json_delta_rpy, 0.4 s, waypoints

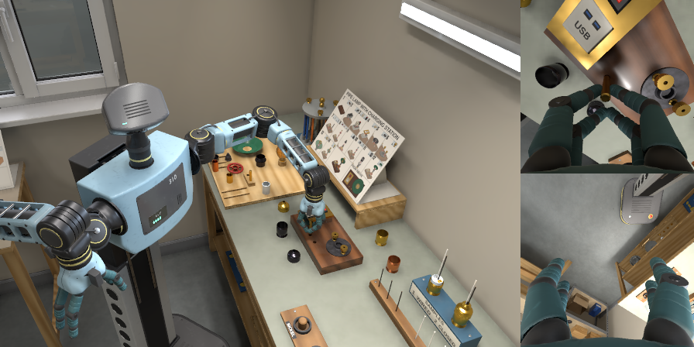R 271 -389 424, 0 0 -100, 0 100 0, 112, tips 19 -66 131, 19 66 131, -19 66 131, -19 -66 131. L 426 375 96, -2 0 -100, 99 15 -2, 6, tips 19 9 130, 19 -13 131, -19 -6 130, -19 5 130. Base. Camera 854 -699 1175, -41 69 -59, 86 51 0

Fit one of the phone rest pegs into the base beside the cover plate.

{"right": {"position": {"x": -0.2, "y": 0.0, "z": 0.0}}, "left": {"position": {"x": 0.2, "y": 0.4, "z": -3.8}, "rotation": {"roll": 0.0, "pitch": -0.1, "yaw": 0.0}, "grip": 0.00, "thumb": {"thumb_x": 0.0, "thumb_y": -10.8, "thumb_z": -5.6}, "index": {"index_x": 0.0, "index_y": 19.2, "index_z": -9.3}, "middle": {"middle_x": 0.0, "middle_y": 16.1, "middle_z": -9.2}, "ring": {"ring_x": 0.0, "ring_y": -15.9, "ring_z": -9.1}}}
